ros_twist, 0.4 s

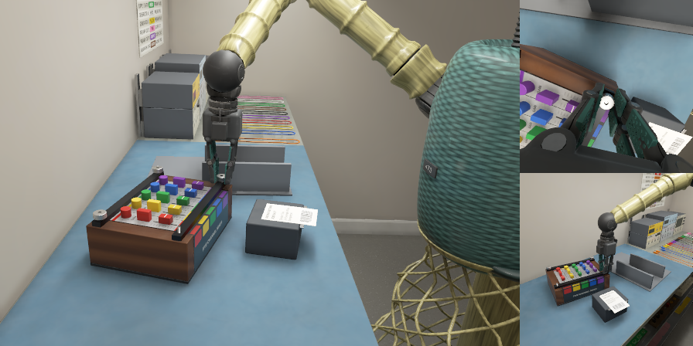R 683 -35 126, 1 1 -100, -98 20 -1, 20. Base. Camera 708 902 511, -11 -92 -38, -99 10 4

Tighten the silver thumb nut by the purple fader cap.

twist: {linear: {x: 0.000, y: 0.000, z: 0.000}, angular: {x: 0.00, y: 0.00, z: 0.95}}
gripper: {position: 0.035}
cmd_vel: {linear: {x: 0.000, y: 0.000}, angular: {z: 0.000}}
